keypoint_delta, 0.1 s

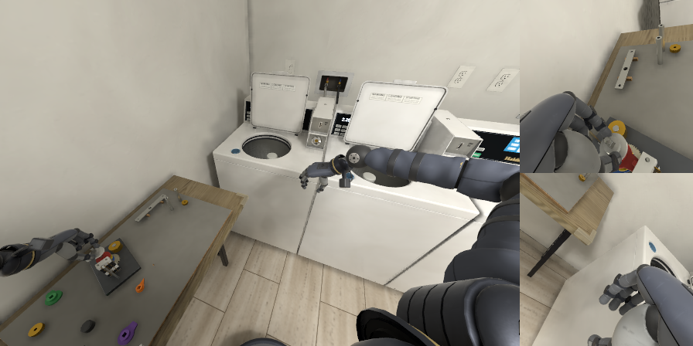R 209 496 493, 3 99 13, -90 -3 44, 39, tips 15 19 125, 21 74 126, 4 74 125, -12 74 122, -28 76 110. L -519 534 252, 26 96 9, 30 0 -95, 9, tips 15 -32 124, 15 -67 125, 6 -45 63, -10 -43 57, -22 -42 51. Base. Camera 1510, 0 65 76, 100 0 0

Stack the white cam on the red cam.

R500500500504500498496500502t500500500i500501500m500500500r500500500l500500500 L500517500497500509503500491t500494499i501506499m500500500r500500500l501501501 B500500500
